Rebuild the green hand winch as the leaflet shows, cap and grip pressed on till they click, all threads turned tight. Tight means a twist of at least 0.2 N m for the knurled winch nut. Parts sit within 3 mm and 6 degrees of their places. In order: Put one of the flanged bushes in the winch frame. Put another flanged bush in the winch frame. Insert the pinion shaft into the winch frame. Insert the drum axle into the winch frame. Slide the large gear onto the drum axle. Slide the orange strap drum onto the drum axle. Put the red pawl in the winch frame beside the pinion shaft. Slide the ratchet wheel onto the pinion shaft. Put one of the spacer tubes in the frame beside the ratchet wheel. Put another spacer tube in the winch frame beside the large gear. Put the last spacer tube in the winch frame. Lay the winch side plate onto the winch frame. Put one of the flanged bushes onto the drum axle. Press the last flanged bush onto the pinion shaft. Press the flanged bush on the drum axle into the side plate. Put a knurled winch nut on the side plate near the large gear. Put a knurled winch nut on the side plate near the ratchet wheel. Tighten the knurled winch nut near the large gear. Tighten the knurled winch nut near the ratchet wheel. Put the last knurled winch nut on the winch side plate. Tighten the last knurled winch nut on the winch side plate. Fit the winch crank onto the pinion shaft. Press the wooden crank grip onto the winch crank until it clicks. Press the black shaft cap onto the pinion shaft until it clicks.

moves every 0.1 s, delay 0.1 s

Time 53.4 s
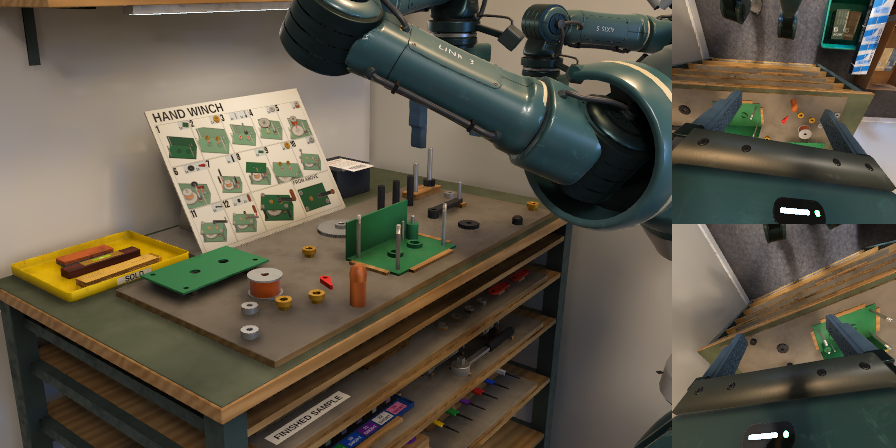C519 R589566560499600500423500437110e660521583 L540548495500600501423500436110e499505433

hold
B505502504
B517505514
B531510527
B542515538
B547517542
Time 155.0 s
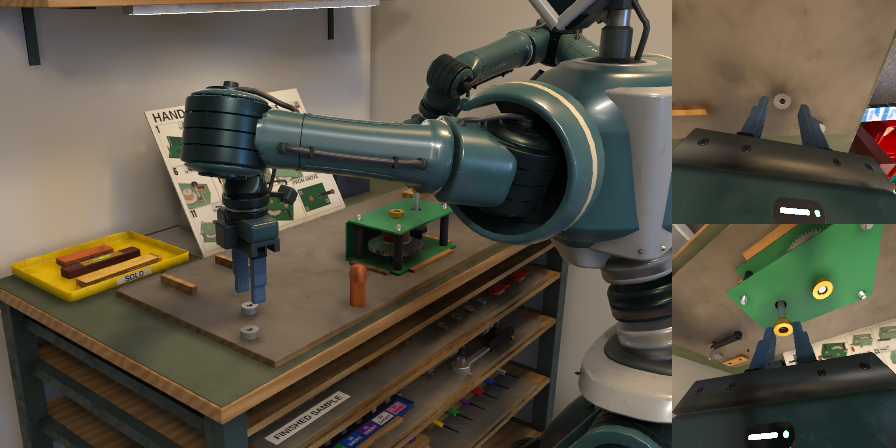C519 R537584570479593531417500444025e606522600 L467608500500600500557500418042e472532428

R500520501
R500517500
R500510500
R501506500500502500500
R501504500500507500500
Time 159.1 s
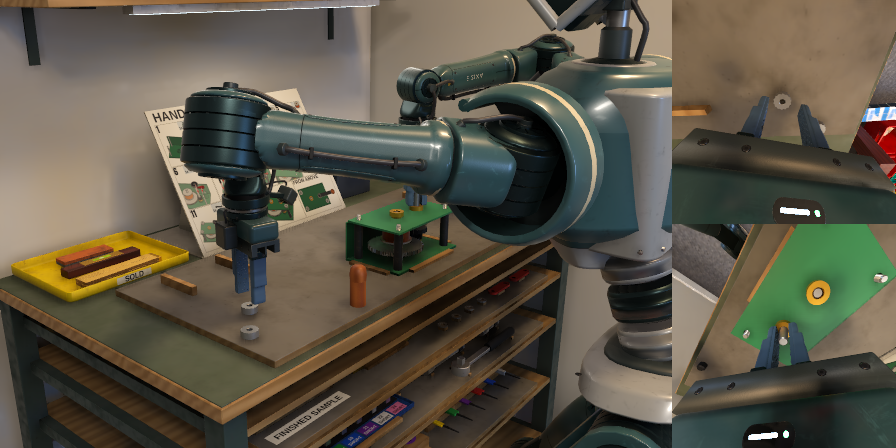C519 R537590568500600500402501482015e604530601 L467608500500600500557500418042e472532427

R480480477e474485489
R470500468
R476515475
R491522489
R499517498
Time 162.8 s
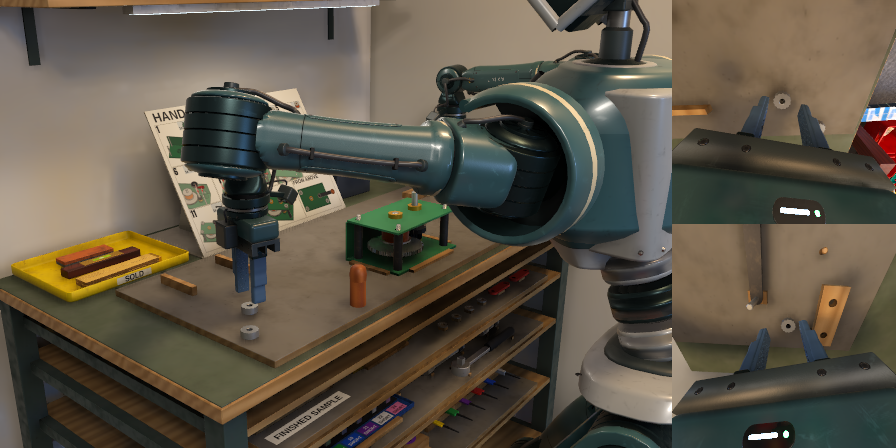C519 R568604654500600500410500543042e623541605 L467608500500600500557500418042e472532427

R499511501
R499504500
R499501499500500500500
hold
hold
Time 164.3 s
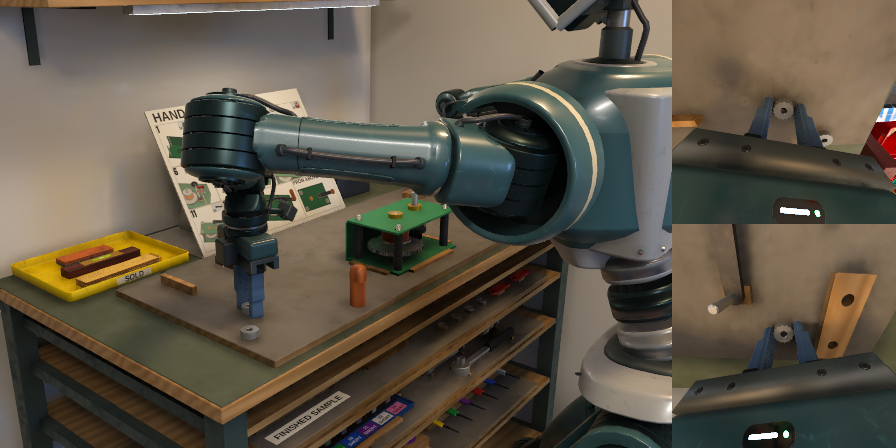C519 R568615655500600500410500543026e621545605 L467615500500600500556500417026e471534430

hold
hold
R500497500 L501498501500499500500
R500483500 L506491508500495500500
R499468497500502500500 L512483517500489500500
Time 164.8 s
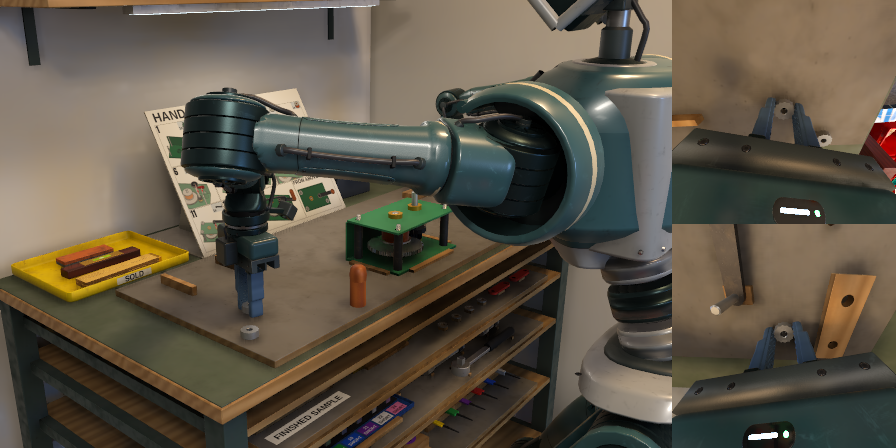C519 R568612655500600500410500543026e622544605 L468613501500600500559500419025e471533430

R497463481500509500500 L522480528500481500500
R493465462499517500500 L531481539500473500500
R491472448499523500500 L535481544500470501500e503485544
R489479440499527500500 L535481545500470501500e507483547
R489484437500528500500 L535482544501470500500e510486546
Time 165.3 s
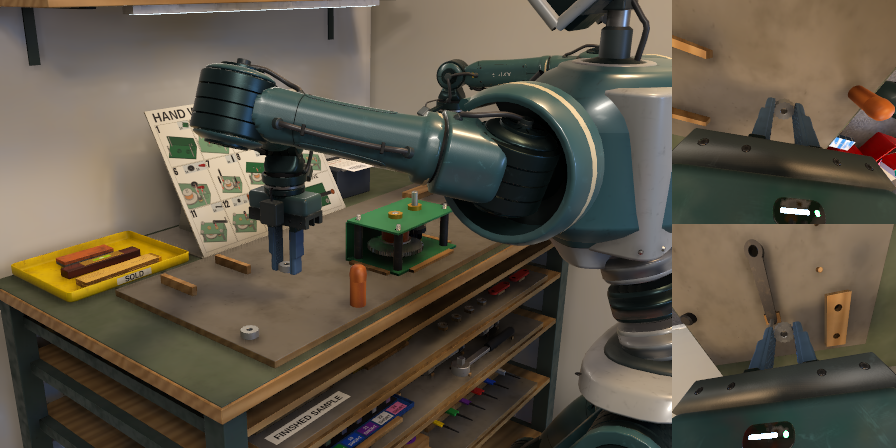C519 R564595634500600500429500570026e632536604 L484602522500600499590500456025e473526451

R489486437500528500500 L534482543501470500500e513488545
R489489436499529500500 L534482543501470500500e516488544
R488492435499529500500 L535482544501470500500
R487495435499529500500 L534482544500470500500
R488498435499529500500e481490500 L532483541500471500500
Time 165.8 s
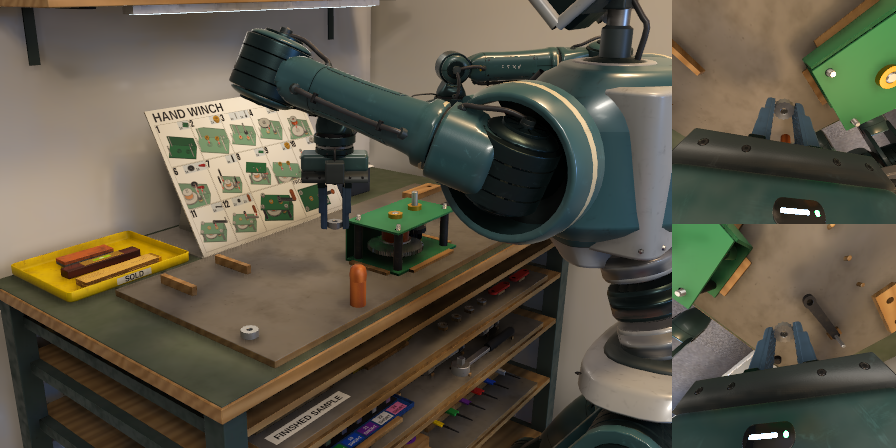C519 R557589599500600501476499597026e632533603 L504592546500600500599500512025e483520476

R488500435499529500500 L523492529501479500500
R489501438499527500500 L513501515501489500500
R491505454499520500500 L505504506501495500500
R495509473499512500500
R498507489499505500500
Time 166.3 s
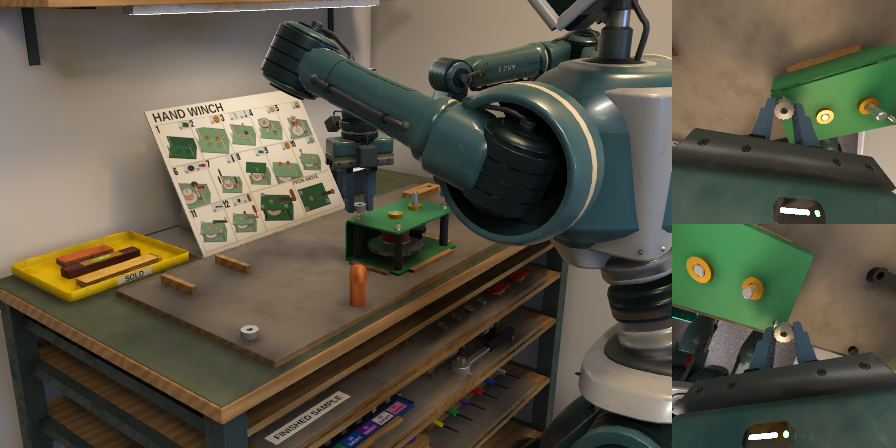C519 R552591572500600500517500598026e620529603 L511591554500600501594500533025e489520484

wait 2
R500500500
hold
R499501500 L499502501
R497502500 L499505502
L499505501
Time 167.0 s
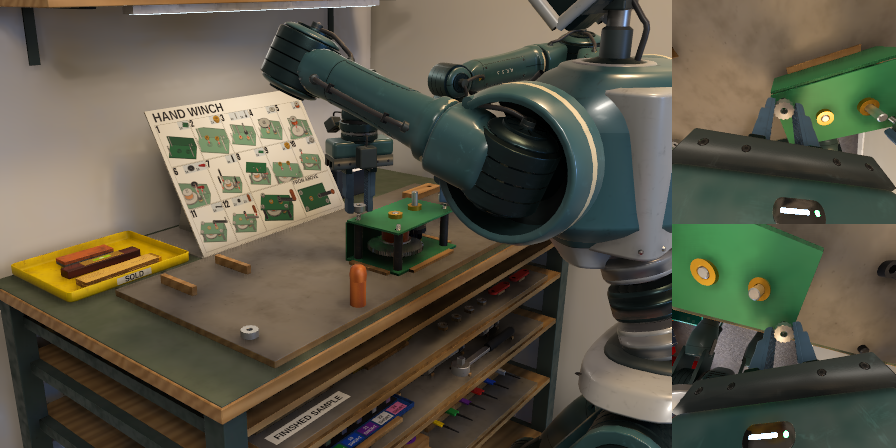C519 R551592571500600500518500598026e619530603 L511592555500600501594500533025e489520485

R500502500 L500504500
R500503500 L500504500
R500503500 L500504500
R500504500
R500504500
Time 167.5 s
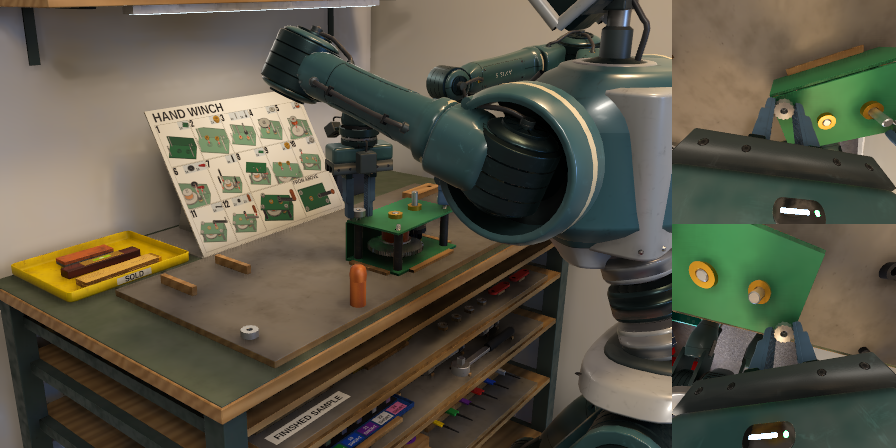C519 R551593571500600500518500598026e618530603 L511594555500600501594500533025e489521485

R500505500
hold
hold
R501501500
R501497500
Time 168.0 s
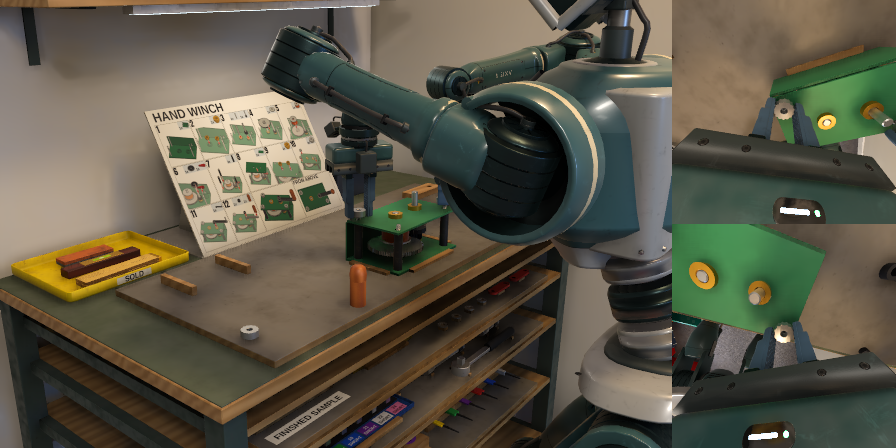C519 R551593571500600500518500598025e618530603 L511594555500600501594500533025e489521485

hold
R500499500
R500502500
R500503500
R500504500
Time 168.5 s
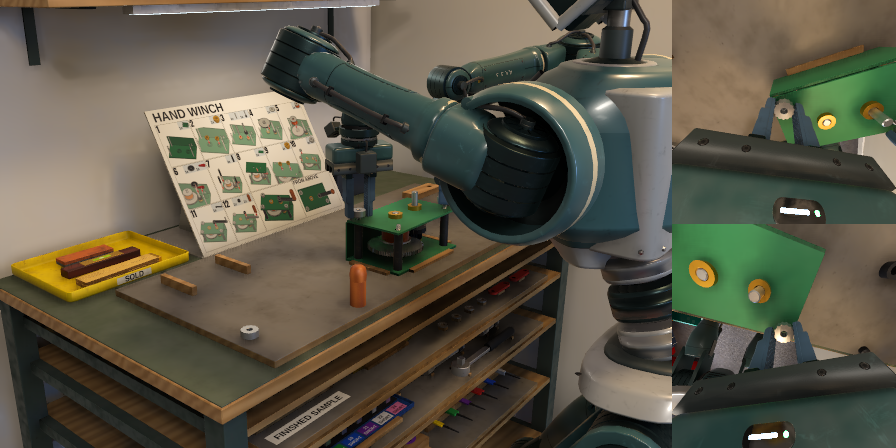C519 R551593571500600500518500598025e619530603 L511594555500600501594500533025e489521485

R500504500
hold
hold
hold
R500500500500523500500 L500501500499523500500
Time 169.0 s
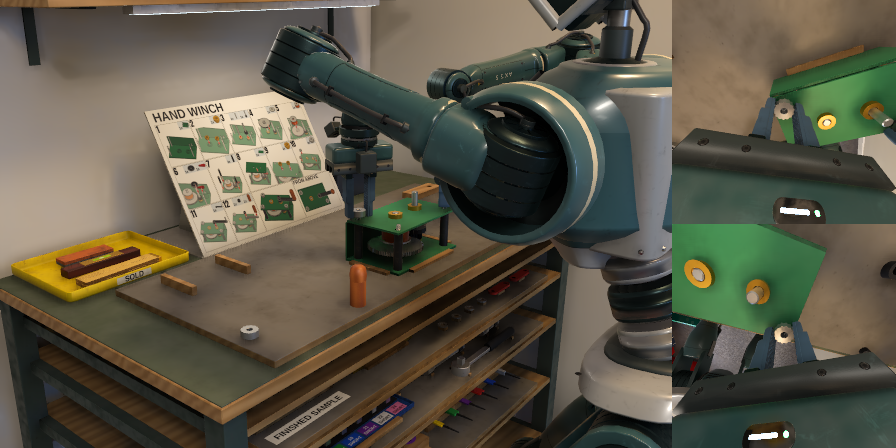C519 R552594571500600500518500598025e618531603 L511594555500600501594500533025e489521485

R500500500500546500500e500496499 L500501500499545500500
R500500500501553500500 L500501500500553500500
R500500500501549499510 L500501500500550500510
R500500500500531499506 L500501500500532500506
R500500500500511500500
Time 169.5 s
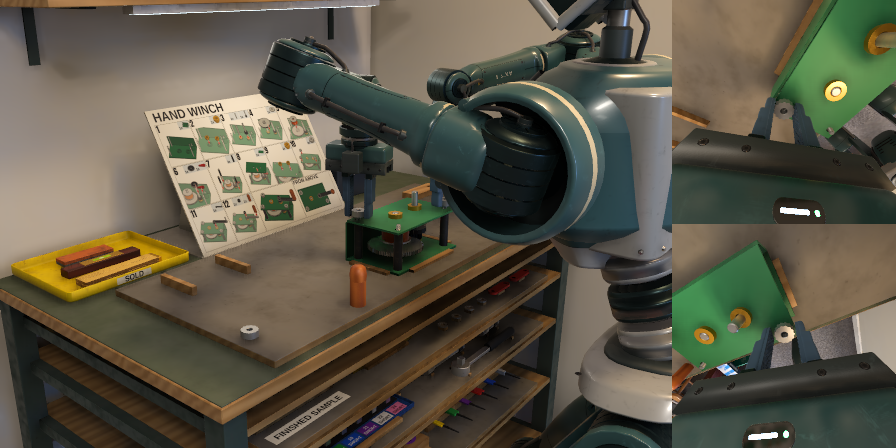C519 R552594571500600499584500555034e618529603 L511594555500600500589500455031e487525485

R500500500 L500500501
R499500502500498500500 L500500502500499500500
R496502510500491499500 L500502511500492500500e507499509
R492503516501485499500 L499503515500484500500
R489503508500482500500 L494501495500481500500
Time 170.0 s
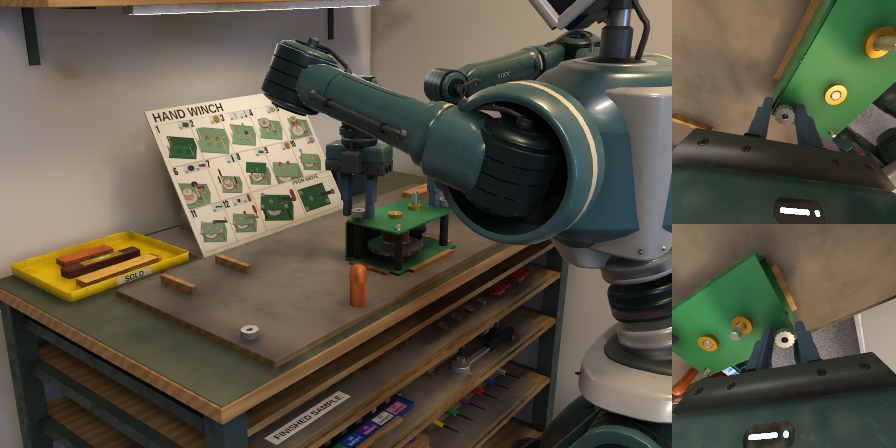C519 R550594575501600500578499563031e618530603 L511595558500600500593500464032e490525488

R490502492500481500500e487497498 L490501471500481500500
R508500479500481500500 L498500472501481501500
R527499476500481501500 L509500490500481501500
R526499487499481501500 L510499518499481500500
R511499505499482500500 L501500535500481500500
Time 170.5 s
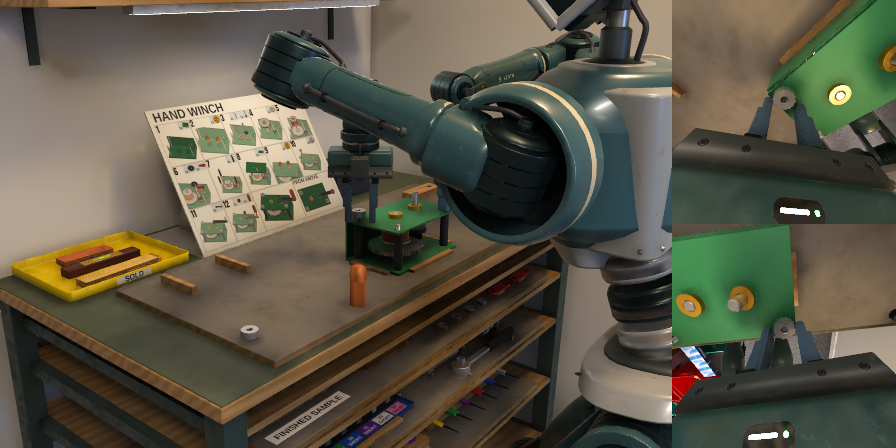C519 R555595568500600501549499587031e620530603 L512595553500600499600500500032e488523484

R487500517499484500500 L494500527501484500500
R469501517500488500500 L488500505500487500500
R472500507501494500500 L492500479500493500500
R489500494501498500500e487495498 L504500466500498500500
R516500485e508494500 L509500473
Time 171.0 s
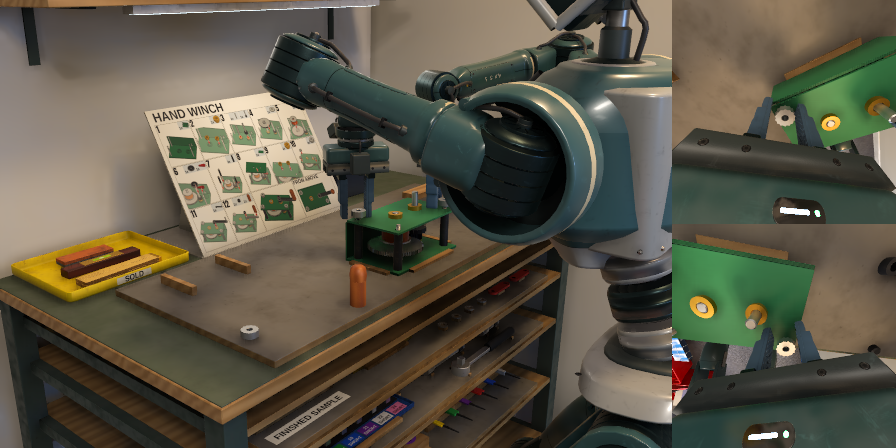C519 R547595572501600500532500595031e614530603 L511595552500600500598500520032e487522483

R532499486e525499502 L510500493
R528500494 L505500520
R511500506 L496499535
R485500515 L491500527
R468501514 L489500506
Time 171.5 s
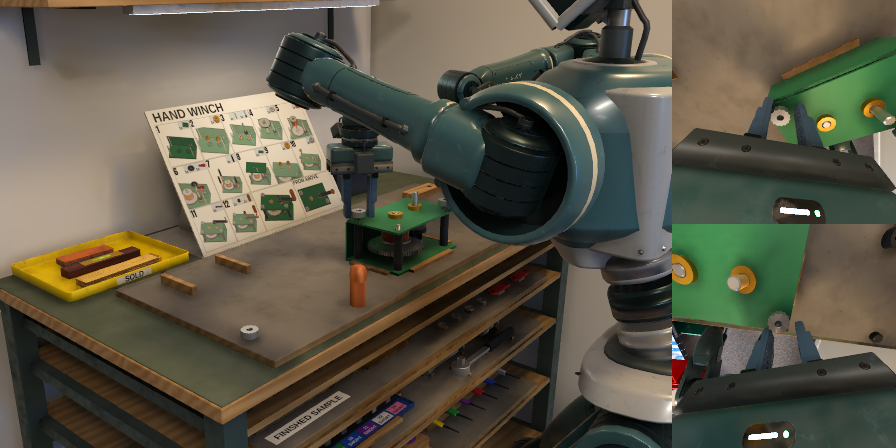C519 R554595571500600499531500595033e620530603 L511595559500600499598500520031e491524489

R471500506 L494500479e489491482
R489500495 L504500465
R515499485 L509500472
R532499486 L510500494
R529500494 L505500521
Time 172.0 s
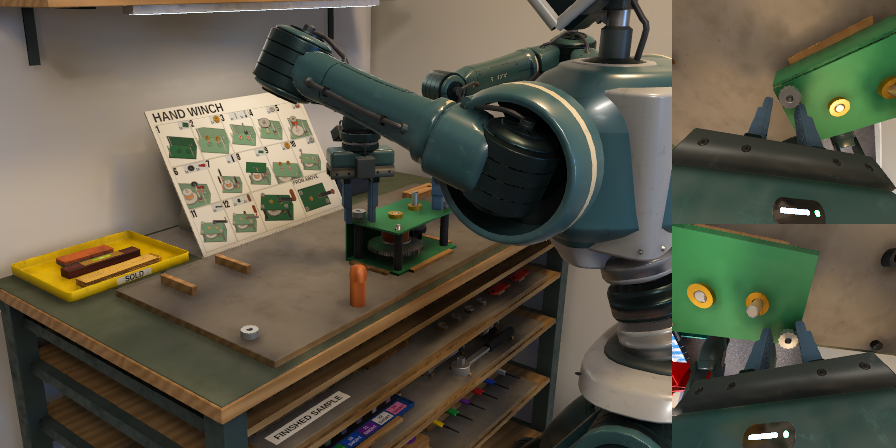C519 R553595569500600501532499595032e619530603 L513595550500600500598500520031e487520483

R511500506 L496499534
R484501515e491497499 L491500526
R467501514 L489500506
R471500506 L494500480
R489500494 L505500465
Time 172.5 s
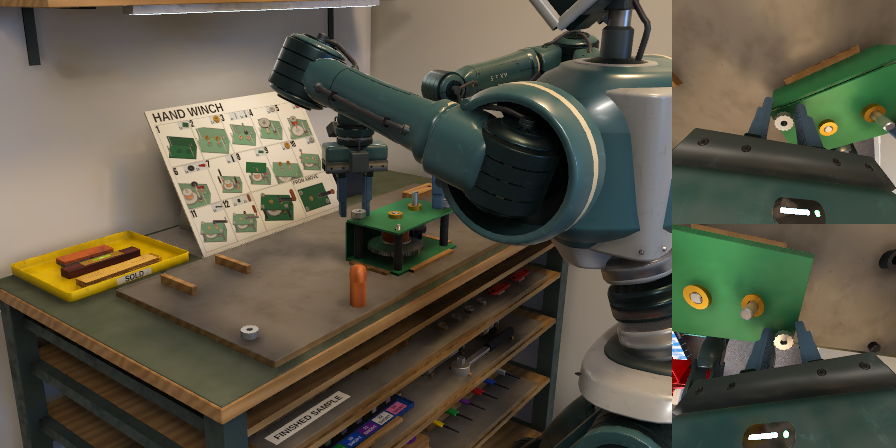C519 R547595573501600500532500595031e614530603 L510595557501600500598499519033e489523486

R515499485 L509500471
R532499486 L510500494
R529500494 L506500521
R512500505 L496499534
R485500515 L491500526
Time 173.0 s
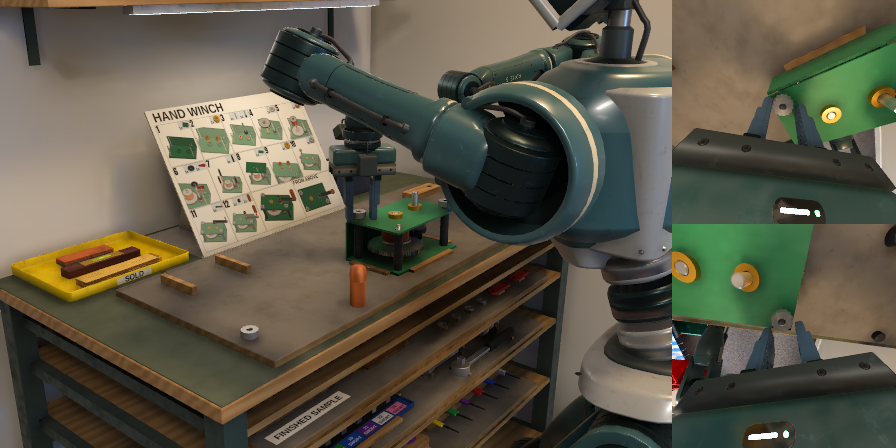C519 R556595570500600501532499595031e622531603 L511595557500600499598500520032e490523488

R467501515 L489501506
R471500506e474495497 L494501480
R489500494 L504500465
R515499485 L508500472
R532499486 L510500494
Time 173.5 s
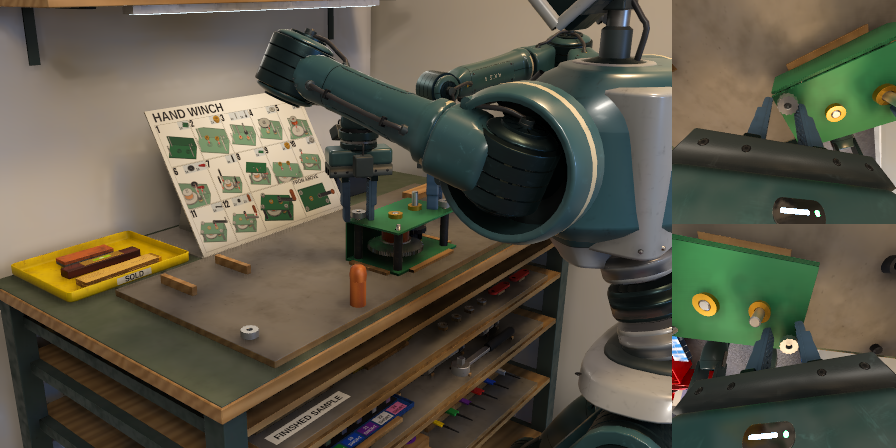C519 R549595571500600501532499595033e616530603 L511595550500600500598500520031e486521482

R529500494 L506500520
R511500506 L496499534
R485500515 L491499527
R468501514 L489500506e501498500
R471500506 L494501479e489491482
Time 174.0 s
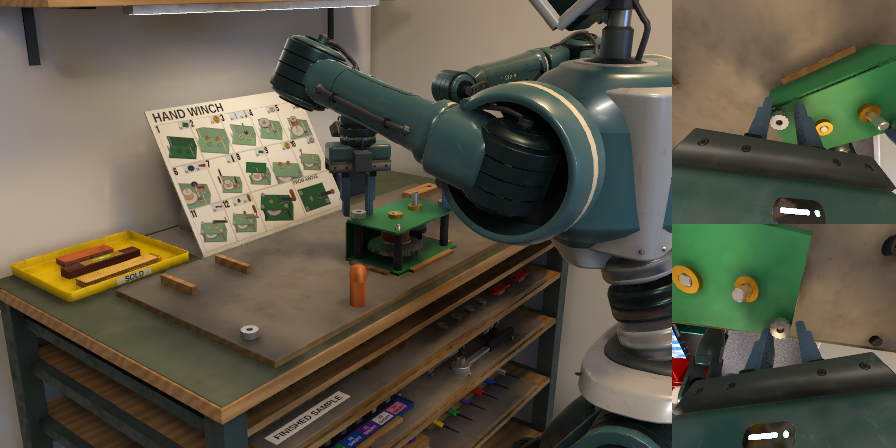C519 R550595572501600499531500595032e617530603 L509595559500600499598500520031e491524488

R488500495 L504500465
R515500485 L508500472
R532499486 L510500494
R529499494 L506500520
R511500505e513498500 L496499534
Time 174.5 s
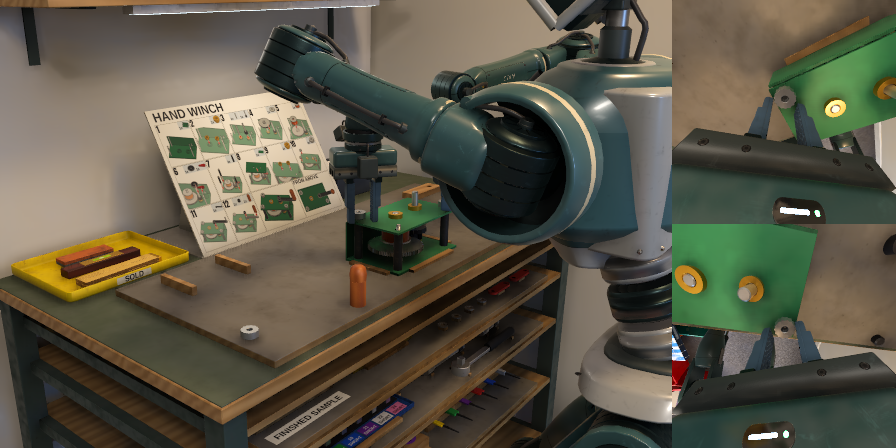C519 R556595569500600501532499595031e621531604 L512595553499600499598501520032e489521485

R485501515 L491500527
R468501515 L489500506
R471500506 L494500479
R489500495 L504500465
R515499485 L509500472
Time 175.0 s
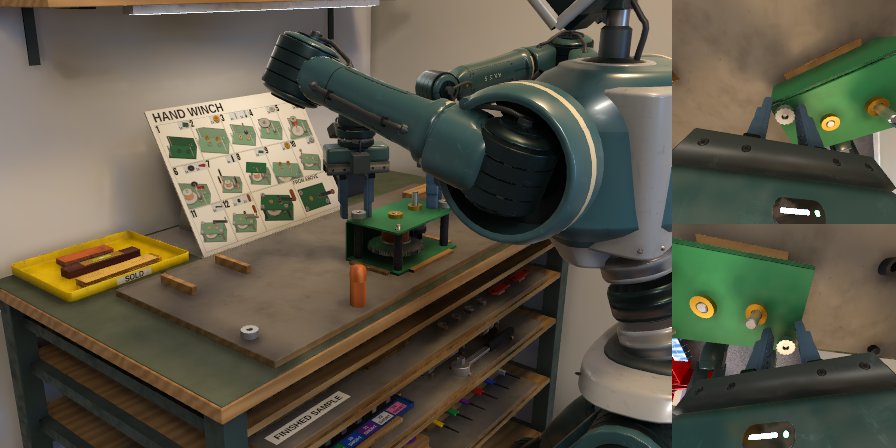C519 R547595572501600500532500595031e614530603 L511595552501600500598499519032e487521483

R531499486 L510500493
R524499494 L505500516
R507500504 L496500527
R499500508 L496500522
R500501504
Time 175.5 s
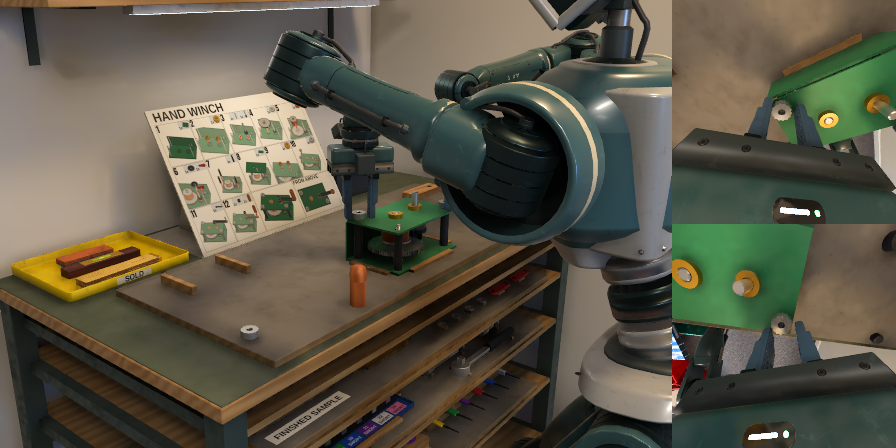C519 R555595570500600500532500595032e621531603 L511595557500600499598500520032e490523488

hold
hold
R486500508 L494500504
R473500513 L489500503
R476500505e478495497 L495501484
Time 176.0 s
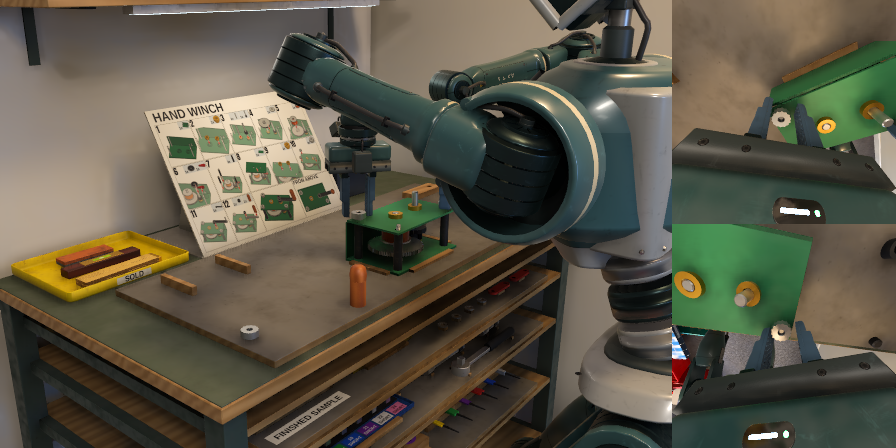C519 R549595572501600499532500595032e616531603 L509595558500600500598500519032e490524488

R491500494 L505501467
R515499485 L508500472
R532499486 L510500494
R532500493 L506500520
R514500505 L497499534
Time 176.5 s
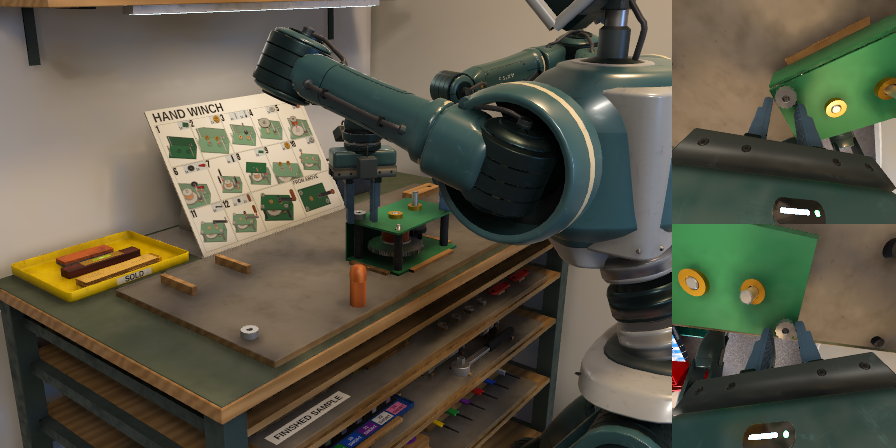C519 R556595569500600501532499595031e621530603 L512595553499600499598501520033e488522485

R485500514 L491499526
R467501514 L489500506
R469500507 L494501480e489491482
R487501494 L504501466
R515500485 L509500472
